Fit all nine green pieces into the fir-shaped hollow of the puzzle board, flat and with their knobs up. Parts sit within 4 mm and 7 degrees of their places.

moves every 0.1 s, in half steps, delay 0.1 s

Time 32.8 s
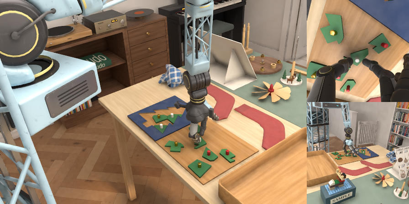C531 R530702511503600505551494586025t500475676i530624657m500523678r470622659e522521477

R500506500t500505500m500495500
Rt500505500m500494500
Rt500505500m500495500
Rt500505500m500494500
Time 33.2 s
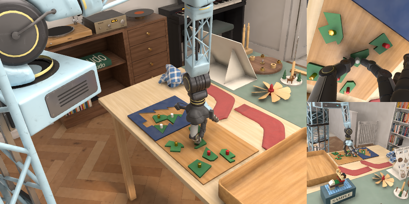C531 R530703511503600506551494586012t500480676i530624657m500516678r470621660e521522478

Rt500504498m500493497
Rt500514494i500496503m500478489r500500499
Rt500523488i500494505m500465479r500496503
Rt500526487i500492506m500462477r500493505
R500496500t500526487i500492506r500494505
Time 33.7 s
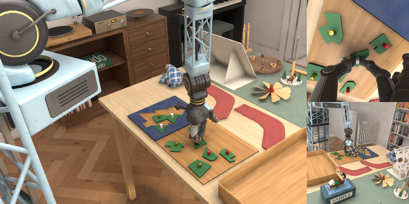C531 R530703511503600506551494586007t500483675i530621659m500513677r470618663e521522478

R500488500i500492506m500462478r500496503
R500478500i500492505
R499468501i500492505r500498501
R496462502500496500500i500492505
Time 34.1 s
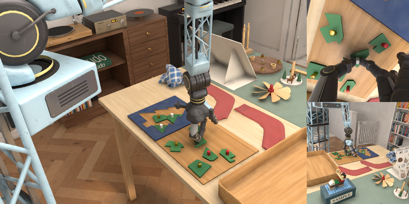C531 R530701511503600506551494586006t500483675i530612666m500513677r470610669e521520478

R486466512500484500500
R476474527500470500500i500494504r500496502
R458486546500448500500i500494504r500495503e507500490
R445496561500430500500i500493504r500495503
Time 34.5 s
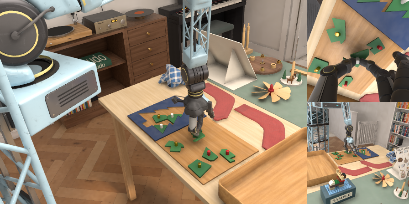C531 R527694513502600506542493591006t500483675i530604671m500513677r470607670e521515477

R437502569500420500500i500493504r500495503
R435502574499418501500
R434500575499418501500e504534504
R435500574500418500500e501540511
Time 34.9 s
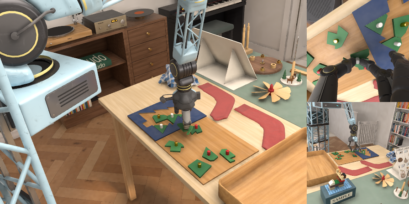C531 R515694527499600506489494599006t500483675i530596676m500513677r470601674e522519476

R434500572501416501500e495538517
R434502572501416501500e494540519
R441504568501422501500e490540523
R447508558501434499500e487542526
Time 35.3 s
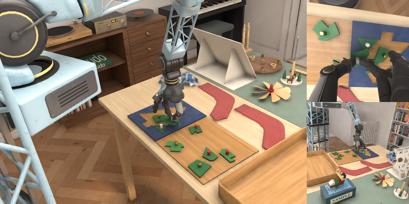C531 R501694542496600505436494576006t500483675i530595676m500513677r470601674e521527479

R462516541501454499500e488538522
R477522525501472501500e492532515
R492524509501488501500e496524507
R499518501
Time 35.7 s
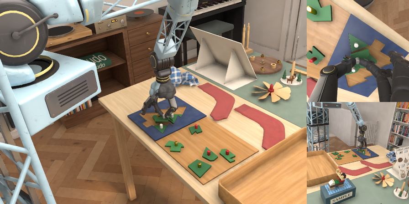C531 R493697551495600503413494549006t500483675i530595676m500513677r470601674e519535484

R501510499
R500502500
R501500499500500500500
hold
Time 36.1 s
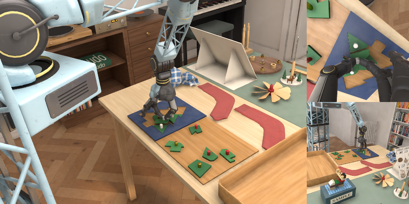C531 R493699551495600504412493547006t500483675i530595676m500513677r470601674e519537484

R500500500
hold
R503502500
R506504500499504499500
R503502500497504489500
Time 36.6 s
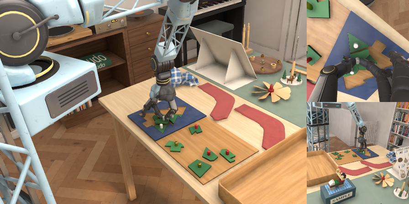C531 R493700551495600504412494547006t500483675i530595676m500513677r470601674e519537484

R494500500496502478500
R490502505498500479500
R492506503499500486500
R497506500
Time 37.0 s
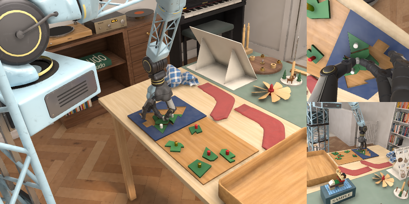C531 R492701551506600502413505549006t500483675i530595676m500513677r470601674e511533494

R496502499
R496504499500498506500
R501506499501498514500
R508508497501500520500
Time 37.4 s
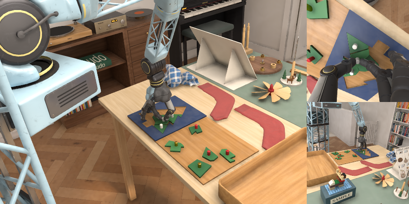C531 R492702551505600502413504549006t500483675i530595676m500513677r470601674e509533495

R508508497502500518500
R504504498502500513500
hold
R500502500
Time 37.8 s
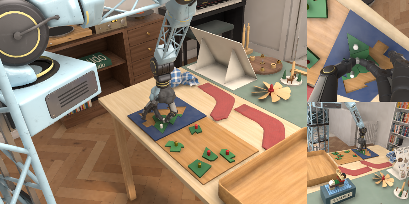C531 R493703551495600503413494549006t500483675i530595676m500513677r470601674e517539486

hold
R500502500
hold
hold
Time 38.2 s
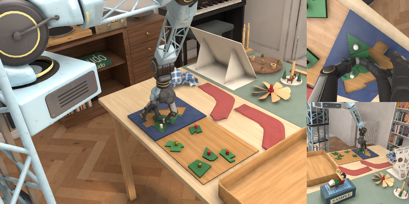C531 R493703551495600503413494549006t500483675i530595676m500513677r470601674e518539486

R500500500t500513495m500479491
Rt500500499m500499500
Rt500499500m500501500
hold
Rt500500499
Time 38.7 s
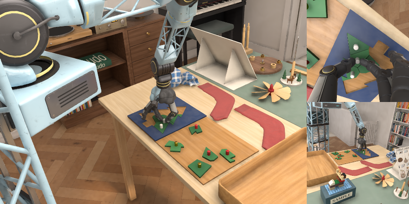C531 R493703551494600503413494549011t500481675i530595676m500515678r470601674e518539486

Rt500499500m500500499
Rt500498500m500502500
Rt500498500m500502500
Rt500498500m500502500
Rt500499500i500510495m500502500r500508495
R500496500t500497500i500517491m500504500r500514491
R500488500t500496500i500522486m500506500r500514491
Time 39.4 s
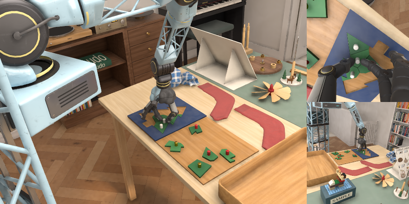C531 R493703551495600503413494549016t500479675i530600674m500518678r470604672e518540486

R500476500i500518487r500514490
R499466499t500497500i500511492r500511491
R504466487500504500500i500508493r500508493
R507472469500510500500r500505496e512466481
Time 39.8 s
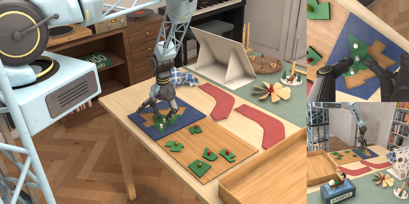C531 R493698551495600503413494549025t500475675i530621660m500524678r470620661e518536485

R516482441500518500500i500503497e516462474
R522490411500528500500r500504496e516456471
R528496393500534500500e514450470
R527498384500536500500e510454474
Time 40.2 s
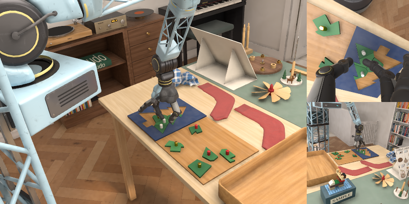C531 R497695537495600504421494561026t500474675i530624657m500524678r470624658e520527481

R527500384500534500500e513458468
R528502387500534500500e521474459
R523504404500530500500e532488445
R515508430500522500500
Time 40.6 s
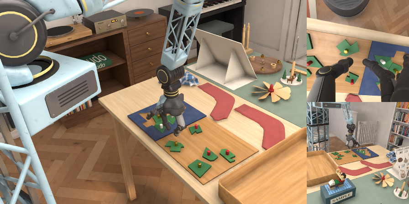C531 R502695514497600506439493579026t500474675i530624657m500524678r470625657e523519474

R508512459499514499500
R502510483
R500508497
hold
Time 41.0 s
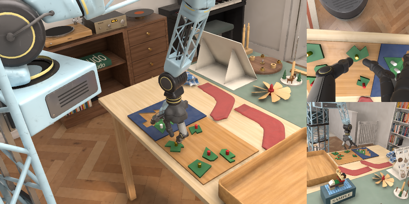C531 R504697507497600506445494584026t500474675i530624657m500524678r470625657e529521466

hold
hold
hold
R500506500
R501514499
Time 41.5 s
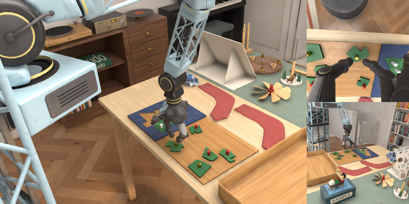C531 R504697507498600506445494584026t500474675i530624657m500524678r470625657e529521466

R501522499
R500524500t500501500m500499500
R500522500t500504500m500496500
R500514500
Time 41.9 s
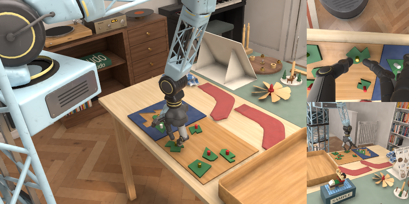C531 R504701506497600506445494584026t500474675i530624657m500524678r470625657e529525466

R500508500t500504500m500496500
Rt500504500m500496500
Rt500504500m500496500
Rt500504500m500496500
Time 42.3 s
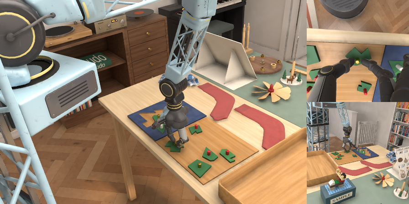C531 R504703507498600506445494584017t500479675i530624657m500519678r470625657e529527466

Rt500504500m500496500
Rt500504500m500496500
Rt500503499i500500501m500493498r500499501
Rt500513494i500495504m500478490r500495505
R500498500t500522489i500493506m500465481r500493506
